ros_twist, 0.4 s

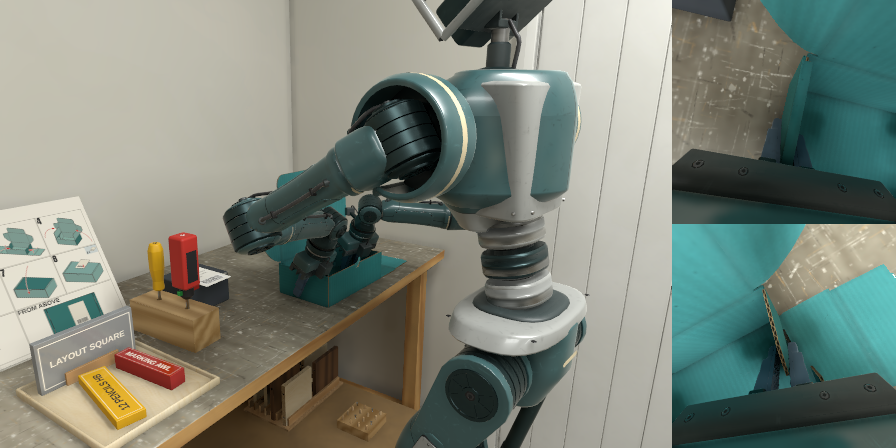R 520 -180 19, 45 -9 -89, -16 -99 2, 13. L 481 35 23, 45 6 -89, 13 -99 0, 9. Base. Camera -368 804 507, 66 -70 -27, -73 -69 0

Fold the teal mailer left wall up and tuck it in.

right_twist: {linear: {x: 0.002, y: -0.001, z: 0.141}, angular: {x: 0.00, y: 0.01, z: 0.01}}
right_gripper: {position: 0.013}
left_twist: {linear: {x: 0.000, y: 0.001, z: 0.018}, angular: {x: 0.00, y: 0.00, z: 0.00}}
left_gripper: {position: 0.000}
cmd_vel: {linear: {x: 0.000, y: 0.000}, angular: {z: 0.000}}
